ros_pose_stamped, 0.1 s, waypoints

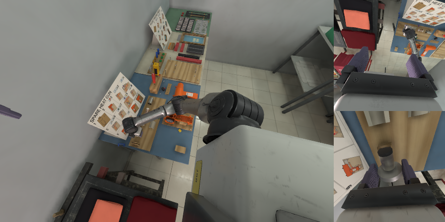R 445 -221 927, 0 0 -100, -100 -2 0, 57. L 506 -21 1521, 0 0 -100, 0 -100 0, 94. Base. Head -75 63. Camera 177 -61 1716, 12 -44 -89, -97 -26 0
right_pose: {position: {x: 0.4453, y: -0.2207, z: 0.9270}, orientation: {x: 0.713, y: -0.701, z: 0.001, w: 0.000}}
right_gripper: {position: 0.0567}
left_pose: {position: {x: 0.5057, y: -0.0206, z: 1.5212}, orientation: {x: -1.000, y: 0.000, z: 0.000, w: 0.000}}
left_gripper: {position: 0.0940}
base: {forward: 0.0000, left: 0.0000, turn_left: 0.000}
head: {pan: -1.309, tilt: 1.096}

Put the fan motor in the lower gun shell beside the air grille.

right_pose: {position: {x: 0.4062, y: -0.2573, z: 0.9566}, orientation: {x: 0.713, y: -0.702, z: 0.000, w: 0.000}}
right_gripper: {position: 0.0547}
left_pose: {position: {x: 0.5051, y: -0.0209, z: 1.5210}, orientation: {x: -1.000, y: 0.000, z: 0.000, w: 0.000}}
base: {forward: 0.0001, left: 0.0001, turn_left: 0.001}
head: {pan: -1.306, tilt: 1.095}
